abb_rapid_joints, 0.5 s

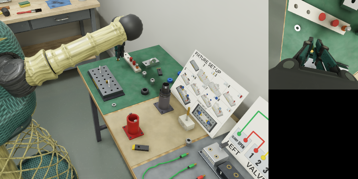R joints 107 27 57 92 106 65 -105, 804 -81 949, 0 0 -100, -31 -95 0, 11. Torso joints 708. Camera -216 -1115 1894, 57 50 -66, 66 -75 0
MoveAbsJ [107.0,26.8,56.6,91.6,105.9,65.0,-105.2], vmax, fine, tool0;
g_MoveTo 10.8;
Set_torso [707.6];

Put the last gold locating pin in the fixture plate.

MoveAbsJ [114.7,30.9,49.3,109.0,103.8,59.0,-55.9], vmax, fine, tool0;
g_MoveTo 0.0;
